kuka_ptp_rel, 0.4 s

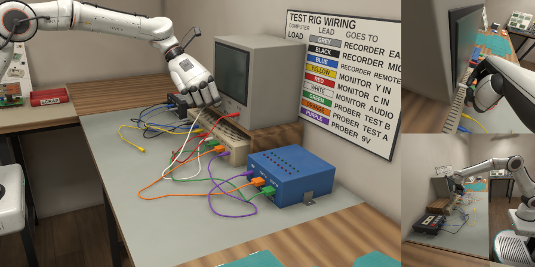R joints -7 28 75 -65 77 100, 790 -59 146, 42 1 -91, -2 -100 -2, 0, tips 18 55 154, 27 77 158, 9 63 93, -14 59 83, -31 58 76. Torso joints 404. Base. Camera 299 -1013 519, 39 83 -40, 90 -43 0

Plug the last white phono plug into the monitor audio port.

SET_thumb({thumb_x 0.2, thumb_y 2.2, thumb_z -1.3})
SET_index({index_x 0.6, index_y -2.6, index_z -1.5})
SET_middle({middle_x 0.1, middle_y 0.3, middle_z -2.3})
SET_ring({ring_x -0.1, ring_y 1.1, ring_z -1.9})
SET_little({little_x -0.4, little_y 0.3, little_z -1.4})
